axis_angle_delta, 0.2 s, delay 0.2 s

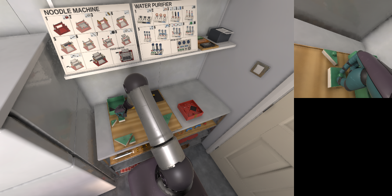R 598 150 876, 0 0 -100, 50 86 0, 1, tips 15 35 125, 16 58 126, 7 44 69, -10 40 62, -21 40 55. Base. Camera 18 127 1698, 63 -23 -74, -34 -94 0

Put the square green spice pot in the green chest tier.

position: 2.4 0.8 5.8; rotation: 0.00 -0.01 -1.00 6.7; gripper: 0.0; thumb: 0.0 0.4 -0.1; index: 0.0 -0.4 -0.1; middle: 0.0 0.0 0.0; ring: 0.0 0.0 0.1; little: 0.0 0.0 0.0
base: 0.0 0.0 0.0
